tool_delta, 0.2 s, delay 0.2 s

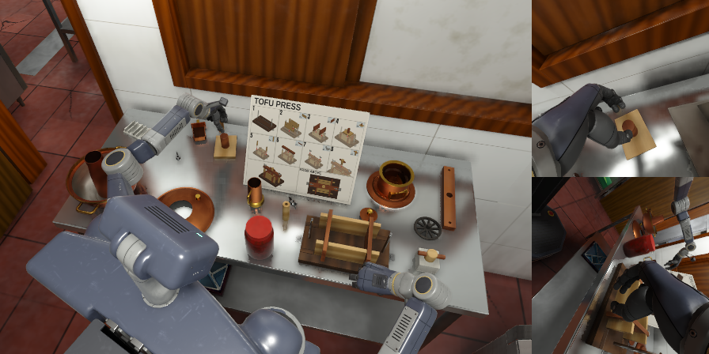R 270 1063 436, 6 91 42, -97 -4 22, 21, tips 15 29 124, 24 65 126, 7 65 125, -10 41 65, -21 39 59. L -183 1039 1067, 30 96 -2, -3 -1 -100, 43, tips 15 -18 125, 23 -76 126, 6 -76 125, -10 -40 66, -22 -39 59. Base. Camera 1179, -1 79 61, 100 2 0

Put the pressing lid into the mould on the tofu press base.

R500500500500500500501t500500500i500500500m500500500r500500500l500500499 L484493538501499499501t500500500r500500500l500500500 B500500500
